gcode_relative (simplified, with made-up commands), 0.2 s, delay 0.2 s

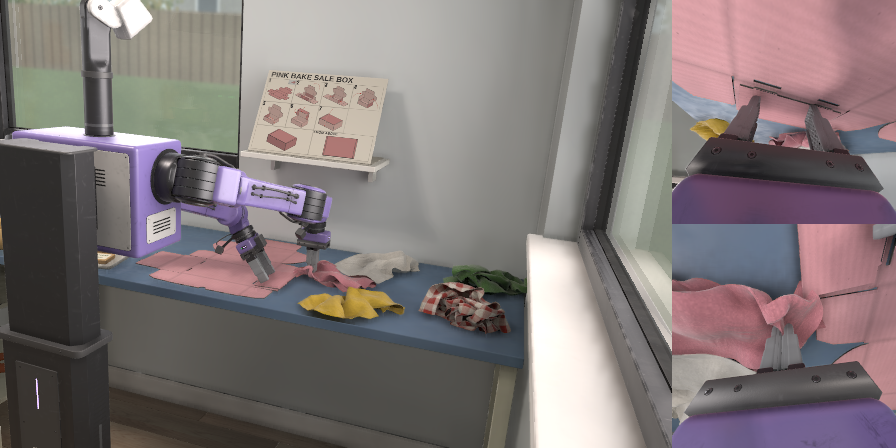R 609 -321 22, 0 1 -100, -5 100 1, 4. L 479 -225 23, 9 -54 -84, 98 19 -1, 64. Base. Camera -1036 -935 629, 92 30 -25, 33 -94 7

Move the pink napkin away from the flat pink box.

T1 G91 G1 X1.3 Y-4.2 Z1.8 A0.0 B0.0 C0.0 S3.6
T2 G91 G1 X0.0 Y0.0 Z0.0 A0.0 B0.0 C0.0 S64.0
